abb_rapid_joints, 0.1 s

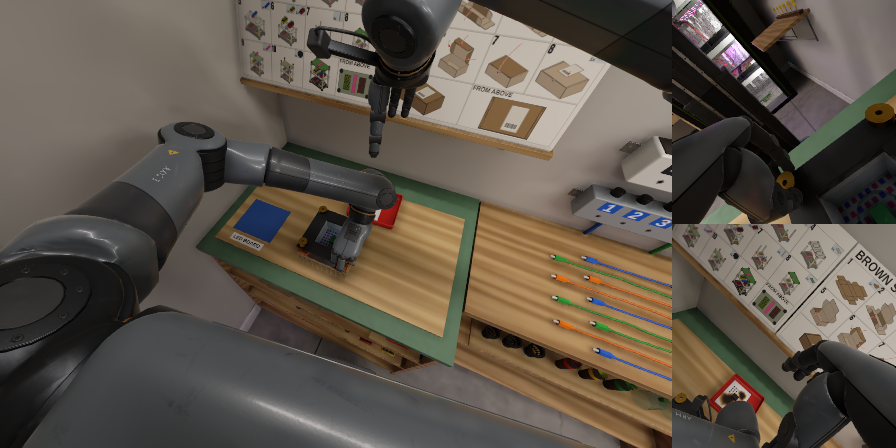R joints 96 44 -62 101 -111 94 -106, 503 45 454, 0 0 -100, 100 0 0, 96, tips 17 -13 122, 29 106 123, 6 107 125, -18 107 121. L joints 68 38 -87 95 107 -89 -122, 413 81 101, -1 0 -100, 99 -17 -1, 17, tips 19 -29 123, 25 -63 124, 6 -63 124, -14 -42 56. Torso joints 769. Base. Head 16 56. Camera 119 16 712, 54 16 -83, 28 -96 0
T_ROB_R: MoveAbsJ [95.6,43.9,-61.7,100.7,-110.9,93.6,-105.6], vmax, fine, tool0;
T_ROB_R: g_MoveTo 96.0;
T_ROB_R: Set_thumb [16.8,-12.7,121.9];
T_ROB_R: Set_index [29.1,106.0,123.5];
T_ROB_R: Set_middle [5.6,107.0,124.6];
T_ROB_R: Set_ring [-18.0,106.8,121.1];
T_ROB_L: MoveAbsJ [68.4,37.8,-87.4,95.2,107.3,-89.0,-122.2], vmax, fine, tool0;
T_ROB_L: g_MoveTo 17.2;
T_ROB_L: Set_thumb [19.4,-29.5,123.5];
T_ROB_L: Set_index [25.0,-63.2,124.4];
T_ROB_L: Set_middle [5.6,-63.1,123.7];
T_ROB_L: Set_ring [-13.5,-42.4,56.1];
Set_torso [769.5];
Set_base [0.0,0.0,0.0];
Set_head [16.0,56.0];

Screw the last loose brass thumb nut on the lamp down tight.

T_ROB_R: MoveAbsJ [95.4,44.5,-61.5,101.2,-110.8,93.4,-105.6], vmax, fine, tool0;
T_ROB_L: MoveAbsJ [67.8,38.8,-86.5,95.1,108.9,-86.7,-118.1], vmax, fine, tool0;
T_ROB_L: g_MoveTo 2.1;
T_ROB_L: Set_thumb [18.8,-53.5,114.4];
T_ROB_L: Set_index [24.0,-50.2,120.2];
T_ROB_L: Set_middle [5.6,-53.0,119.6];
T_ROB_L: Set_ring [-13.4,-42.1,56.3];
Set_base [0.0,0.0,0.1];
